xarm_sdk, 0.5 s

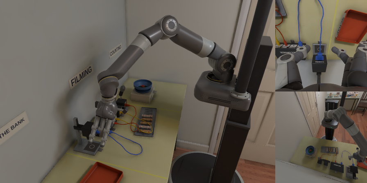R 510 519 171, 8 5 -100, -17 99 3, 70, tips 0 -48 175, 30 121 161, 0 46 177, -30 123 159. Base. Camera 6 1149 834, 40 -78 -49, -89 -45 -1
arm.set_servo_cartesian([509.9, 519.0, 171.2, 178.1, 5.2, -170.5])
arm.set_gripper_position(392)
arm.move_thumb(0.0, -47.9, 175.2)
arm.move_index(30.3, 120.6, 160.7)
arm.move_middle(0.0, 45.7, 176.6)
arm.move_ring(-30.3, 122.9, 158.7)
base.move(0.0, 0.0, 0.0)

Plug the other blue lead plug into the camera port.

arm.set_servo_cartesian([399.3, 502.0, 213.7, 179.6, 11.7, -170.8])
arm.move_thumb(0.0, -47.9, 174.2)
arm.move_index(30.3, 121.9, 159.1)
arm.move_middle(0.0, 45.5, 177.1)
arm.move_ring(-30.3, 125.3, 156.3)
base.move(-0.1, 0.0, 0.0)
